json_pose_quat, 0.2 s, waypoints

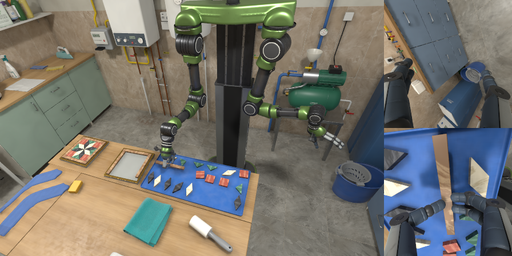R 461 -273 882, 1 1 -100, -100 2 0, 9, tips 0 -13 129, 12 13 131, -12 13 131. L 156 584 952, 17 68 -71, -48 -58 -66, 126, tips 0 75 145, 12 -74 147, -12 -74 147. Base. Camera 1182 211 1874, -70 -30 -65, -32 94 -9
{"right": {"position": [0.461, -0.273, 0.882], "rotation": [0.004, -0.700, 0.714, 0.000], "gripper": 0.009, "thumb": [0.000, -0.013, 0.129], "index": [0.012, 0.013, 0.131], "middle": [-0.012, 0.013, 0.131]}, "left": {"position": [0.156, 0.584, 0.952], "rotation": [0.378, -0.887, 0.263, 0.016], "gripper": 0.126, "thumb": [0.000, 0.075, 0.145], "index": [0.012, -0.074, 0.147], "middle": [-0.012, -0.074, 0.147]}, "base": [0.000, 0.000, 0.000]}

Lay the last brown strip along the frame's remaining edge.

{"right": {"position": [0.478, -0.300, 0.898], "gripper": 0.000, "thumb": [0.000, -0.005, 0.125], "index": [0.012, 0.006, 0.127], "middle": [-0.012, 0.008, 0.128]}, "left": {"position": [0.156, 0.585, 0.952]}}
